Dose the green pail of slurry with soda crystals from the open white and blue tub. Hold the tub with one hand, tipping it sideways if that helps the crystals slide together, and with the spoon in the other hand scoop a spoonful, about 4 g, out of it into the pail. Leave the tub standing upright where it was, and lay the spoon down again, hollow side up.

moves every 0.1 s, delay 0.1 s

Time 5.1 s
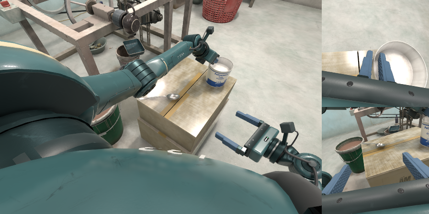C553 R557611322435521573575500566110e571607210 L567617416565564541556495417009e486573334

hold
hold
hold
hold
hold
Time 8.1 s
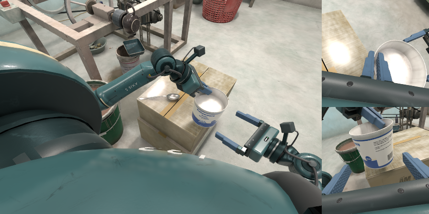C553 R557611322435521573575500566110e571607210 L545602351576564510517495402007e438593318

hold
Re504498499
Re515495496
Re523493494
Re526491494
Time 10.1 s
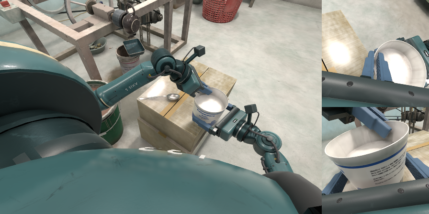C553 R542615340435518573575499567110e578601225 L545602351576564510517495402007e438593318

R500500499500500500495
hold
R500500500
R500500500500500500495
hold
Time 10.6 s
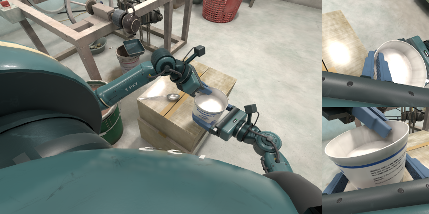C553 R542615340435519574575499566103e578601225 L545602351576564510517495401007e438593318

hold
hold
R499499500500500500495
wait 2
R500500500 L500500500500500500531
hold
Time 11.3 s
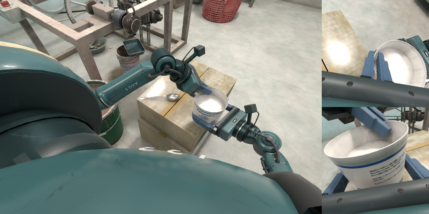C553 R542614340435519574575499566103e578601225 L545602351576564510516495401007e438593318

hold
hold
hold
hold
L500500500
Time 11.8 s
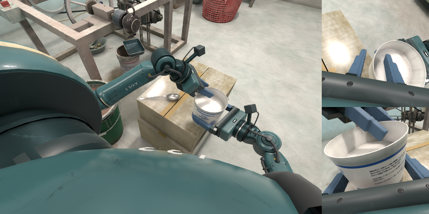C553 R542615340435519574575499566103e578601225 L545602351576564510516495401038e438593318

L499498500
L497495500
L492489500
L486483501e491495502
L478479504500501500500
L470478507500502499462
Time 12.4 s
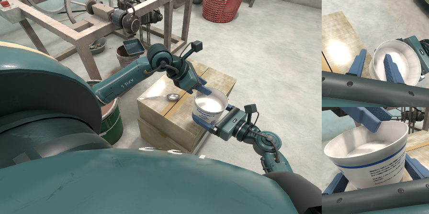C553 R542615340435519574575499566103e578601225 L541597351576564510517495401038e436591319

L462483511501502498500
L457490515501503498489
L456502519501504498500e467487487
L457512521502504498519e474493482
L459520522502504498500e481498482
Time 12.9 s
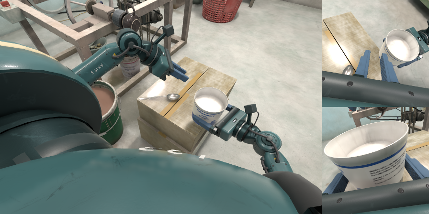C553 R542615340435519574575499566103e578601225 L520590358578562507511496401023e418583316

L463527522501504498500
L467533520501504498500
L470537518502504498500
L476539516502503498500
L482538512501502499500
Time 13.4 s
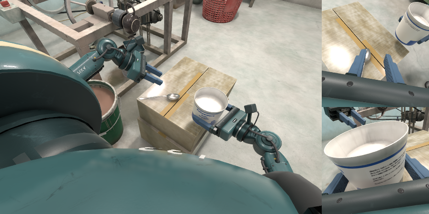C553 R542614340435519574575499566103e578601225 L500606370581558502503499400038e412584308

L488530508
L494520504
L498510501500500500500
L499504500
hold
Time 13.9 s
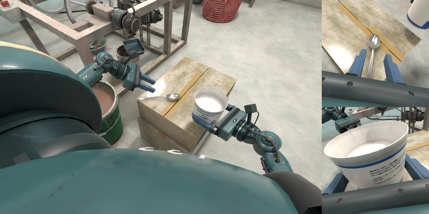C553 R542614340435519574575499566103e578601225 L495620374582557501501500400038e415587306

hold
L504502501
L508506501
L512513501
L514517501501499500500
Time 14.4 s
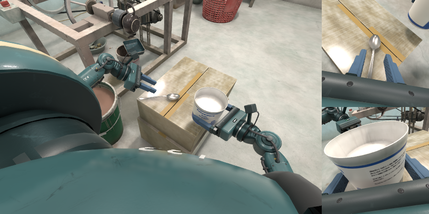C553 R542614340435519574575499566103e578601225 L496621374582557501501500400038e416588307

L512519500
L509518500
L506516500
L503513500
L501509501
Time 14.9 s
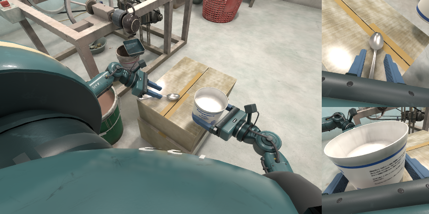C553 R542614340435519574575499566103e578601225 L502631374582557502502500400038e422592307

L500505501
L500503500
hold
hold
hold
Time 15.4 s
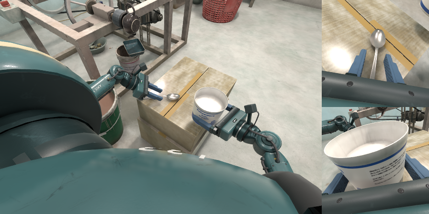C553 R542614340435519574575499566103e578601225 L502634374582557502502500400038e423593307

hold
L500502500
L500503500
L500503500
L500503500
L500504500e504503498
L500504500
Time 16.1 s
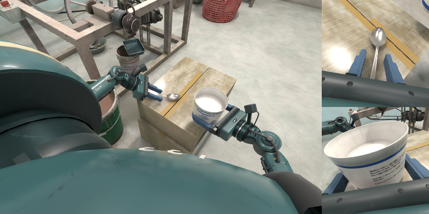C553 R542614340435519574575499566103e578601225 L502635374582557502502500400038e423593307

L500503500
L500503500
L500503500
L500503500
R500500500 L500500500
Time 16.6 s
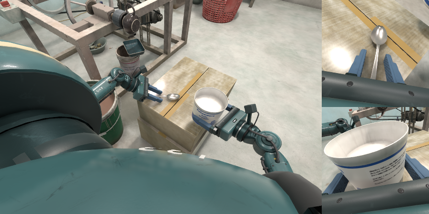C553 R542615340435519574575499566103e578601225 L502637374582557502502501400038e425594306

hold
hold
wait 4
L500499499500500500462
hold
hold
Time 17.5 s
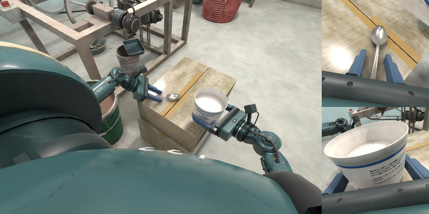C553 R542615340435519574575499566103e578601225 L502637374582557502502500400036e424594306

hold
hold
hold
hold
hold
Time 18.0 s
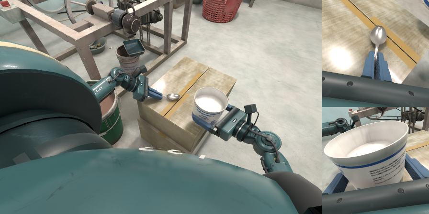C553 R542615340435519574575499566103e578601225 L502637374582557502502501400006e424594306

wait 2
R501500500500500499500 L500497500
R502500500500500497500 L500492500
R503499499499501494500 L500485499
R505499499499501492500 L500477498500500501500
R507499499499501489500 L500467496500501503500
R508499499498501487500 L501460492500501504500
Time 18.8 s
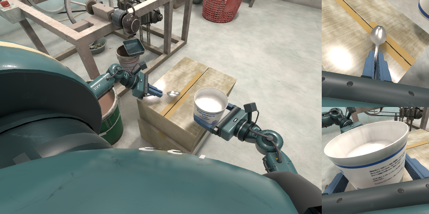C553 R543615340437525574575494566103e582600224 L502630374581558503503501400006e421592307

R509499499498501485500 L502456488500502507500e484482509
R509499499498501485500 L502454486500503509500
R508497498498500485500 L503453483501504511500
R508497498497500485500 L504454480501505512500
R509496498497500486500 L506456477500505513500
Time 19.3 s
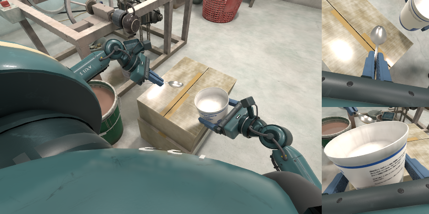C553 R548614339448544573572476565103e590595225 L503606367572570500498502400006e412580313

R508496498497499486500 L508458475500505513500e504476527
R508496499497499487500 L512461472500505512500e512481527
R506497499497500489500 L515466471500504511500e520486527
R504498499498500492500 L521477470500504510500e528496525
R503498499499499495500 L527490472500503508500e537505522
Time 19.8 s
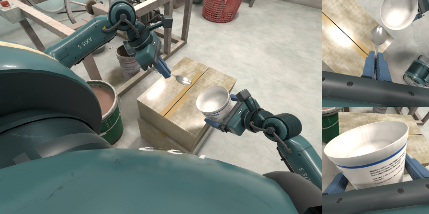C553 R552612338461560570563463568103e594591229 L509584352553585496489501401006e416568328

L530503477500502506500e538511516
R500499500500500499500 L528513483500502504500e534514508
L523517490500501504500
L518516495500500503500
L514513498500500503500
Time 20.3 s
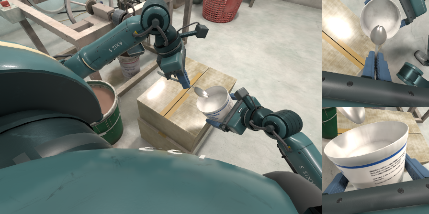C553 R552612338463562569561460568103e594590230 L523587341542590494486500401006e435573335

L510510499501500502500
L507506499501500501500
L504504499500500501500
hold
hold
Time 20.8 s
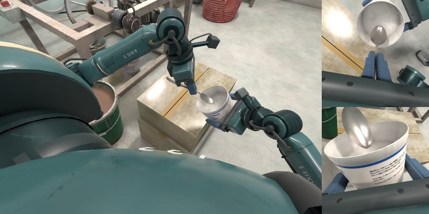C553 R552612338463562569561460569103e594590230 L528592340539592494486500401006e441576336

hold
L504503500500500501500
L508506499
L513510497501500502500
L516513497501500503500
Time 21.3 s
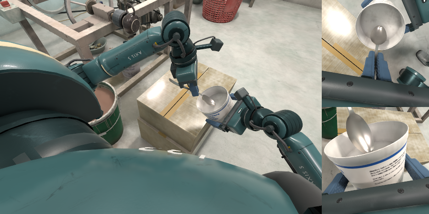C553 R552612338463562569561460569103e594590230 L531594340537593494486500401006e443576336

L516514498
L513512498500500501500
L511511498
L510510498
L509507498500500497500
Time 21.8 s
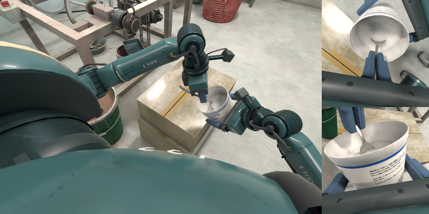C553 R552612338463562569561460569103e594590230 L538601339534594495486500401006e451579335

L507504499500500493500
L505502500499500490500
L504501500498500489500
L500498500498500489500
L495495500499500489500
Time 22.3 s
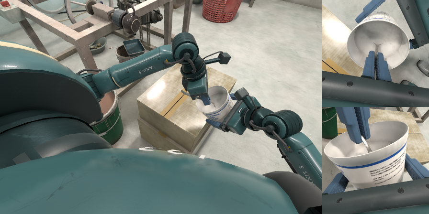C553 R552612338463562569561460568103e594590230 L541603338548588493486500401006e447582332

L491492501499500490500
L488490502498500491500
L484488503498500492500
L482487503499500492500
L480486503499500492500
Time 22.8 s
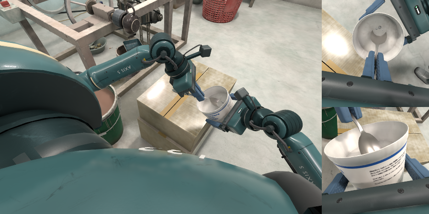C553 R552612338463562569561460569103e594590230 L535597339562578491486500401006e434581329

L478485503499500493500e471491490
L478484503499500494500
L478485503499500495500
L481487503499500496500
L487491502499500497500
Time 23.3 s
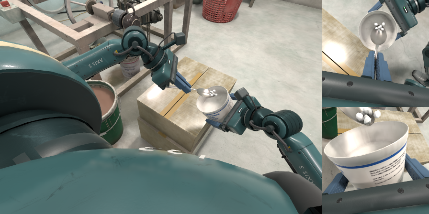C553 R552612338463562569561460569103e594590230 L523589341571570490486500401006e418575324

L494495501
L498499500
hold
hold
hold
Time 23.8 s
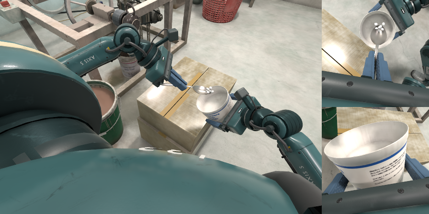C553 R552612338463562569561460569103e594590230 L520587341572568489486500401006e414572322

L498497501
L494493502
L487490503
L480488505
L471487508
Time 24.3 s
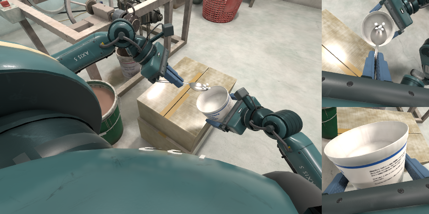C553 R552612338463562569561460569103e594590230 L516584342572568489486500401006e411570322

L464489510500500501500e480493482
L459495511e485504477
L456501512500500502500e489511475
R499500500501500502500 L455506513500500503500
R498500500501500504500 L456509513500500503500
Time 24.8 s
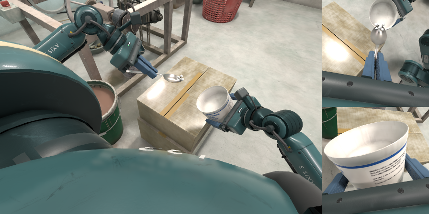C553 R552612338463562569561461568103e594590230 L495581348571570490486500401006e402569311

R497501500501501507500 L456512513500500503500
R496502501502501509500 L456514513500500503500
R495503501503501511500 L456516513500500503500
R493502501503501512500 L457518512501500503500
R493502501502501512500 L458519512501500503500
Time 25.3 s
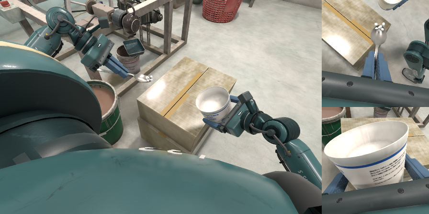C553 R550613339454553572568469566103e593592227 L471587356568573490486500401006e399573300

R493501501502500513500 L458519513500500503500
R493501501502500513500 L458520513500500504500
R492500501502500513500 L459521512500500504500
R492500501502499513500 L460523512500500504500
R492500501502499512500 L461523512501500503500
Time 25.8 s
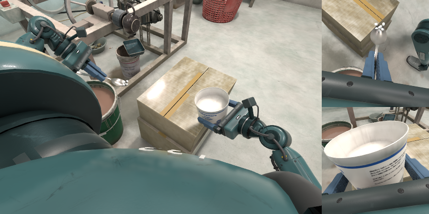C553 R546614339443537573574484565103e589596225 L448598363563577491486500401006e397573296

R493500500501499512500 L461523511501500503500
R493500500501499512500 L462524511500500504500
R494499501501499509500 L462526512500500504500
R496499501501499507500 L463527512501499503500
R497499500501499505500 L464528511501499503500
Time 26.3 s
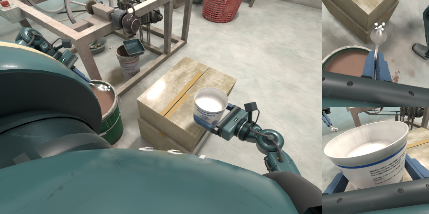C553 R543614340436523573575497566103e583599225 L427612370558581491485500401006e396571299

L466529510501500503500
R500500500500500501500 L469531509501500503500
L473532509502500503500
L479529507506500503500
L484524504510501503500
